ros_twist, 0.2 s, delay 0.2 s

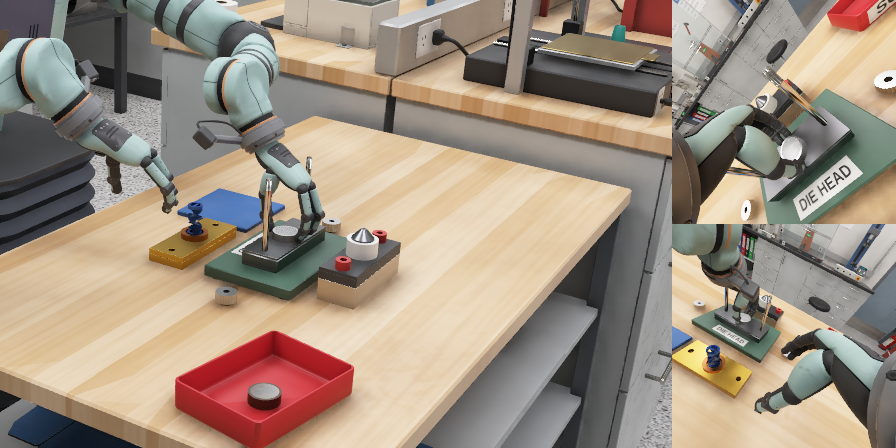R 477 -163 115, 0 39 -92, 100 0 0, 70, tips 12 -2 105, 18 80 106, 3 80 105. L 611 -21 54, 0 0 -100, -100 1 0, 35, tips 14 -14 104, 18 -63 105, 3 -61 105. Base. Camera 1242 -1230 619, -39 84 -38, 89 45 8

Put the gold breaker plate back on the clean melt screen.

right_twist: {linear: {x: 0.008, y: 0.031, z: -0.040}, angular: {x: 0.00, y: 0.00, z: 0.00}}
right_gripper: {position: 0.070}
right_thumb: {thumb_x: 0.000, thumb_y: 0.000, thumb_z: 0.000}
right_index: {index_x: 0.000, index_y: 0.000, index_z: 0.000}
right_middle: {middle_x: 0.000, middle_y: 0.000, middle_z: 0.000}
left_twist: {linear: {x: -0.047, y: 0.017, z: 0.173}, angular: {x: 0.00, y: 0.00, z: 0.00}}
left_gripper: {position: 0.070}
left_thumb: {thumb_x: -0.005, thumb_y: 0.030, thumb_z: 0.001}
left_index: {index_x: 0.000, index_y: -0.039, index_z: 0.000}
left_middle: {middle_x: 0.005, middle_y: -0.036, middle_z: 0.001}
cmd_vel: {linear: {x: 0.000, y: 0.000}, angular: {z: 0.00}}
